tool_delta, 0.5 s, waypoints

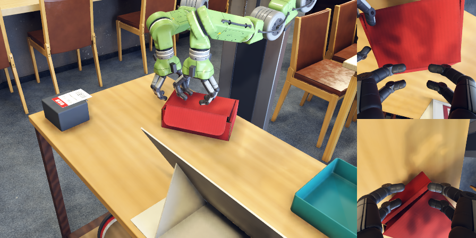R -1 599 1057, 18 98 0, 83 -15 54, 41, tips 19 -29 131, 18 28 131, -18 32 131, -18 -40 135. L 75 544 921, 0 100 0, 88 0 -47, 40, tips 19 29 131, 18 -27 130, -18 -28 130, -18 29 131. Base. Camera 672, 2 56 83, 100 -4 0

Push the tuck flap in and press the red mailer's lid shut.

R501499502501501501499t500500500i500500500m500493501r500512496 L501499500500501500501i500499500m500500500r500500500 B500500500
